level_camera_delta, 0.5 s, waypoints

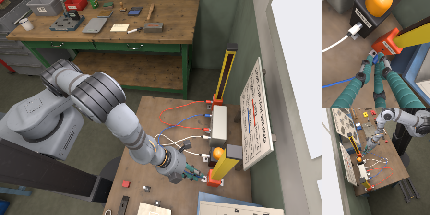R 55 730 134, 59 79 -13, 78 -61 -16, 17. Base. Camera 794, -11 83 54, 99 13 0

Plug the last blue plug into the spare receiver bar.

R513499498500499500492
